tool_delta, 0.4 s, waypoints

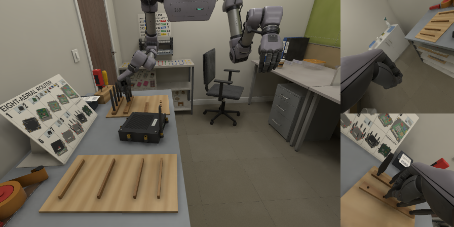R -289 387 1032, 0 100 0, -100 0 -4, 4, tips 14 37 124, 21 56 126, 5 56 125, -11 40 60, -27 38 55. L 375 199 740, 0 100 -1, 28 1 96, 0, tips 14 -39 124, 21 -48 125, 5 -49 125, -11 -51 122, -29 -52 109. Base. Camera 1366, -2 47 88, 100 3 0

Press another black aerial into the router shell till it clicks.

R500500492500500500496t505534482i498480492m500485491r500501498l500501498 L500499500500500500500t501497499i500497500m500500500r499499500l500500500 B500500500
